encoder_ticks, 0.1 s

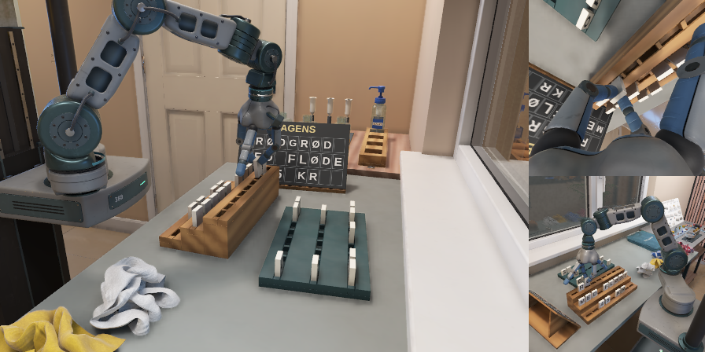R joints 51 -86 26 89 -18 62 -124, 475 167 146, -7 12 -99, -99 8 8, 6, tips 0 -11 157, 126 0 136, 0 14 159, -126 0 136. Torso joints 524. Base. Camera 718 -806 449, -21 92 -33, 97 23 1
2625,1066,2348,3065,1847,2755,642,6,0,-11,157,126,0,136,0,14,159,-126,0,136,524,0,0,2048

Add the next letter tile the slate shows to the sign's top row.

2617,1087,2361,3056,1818,2762,651,0,0,-4,153,126,0,136,0,5,155,-126,0,136,524,0,0,2048
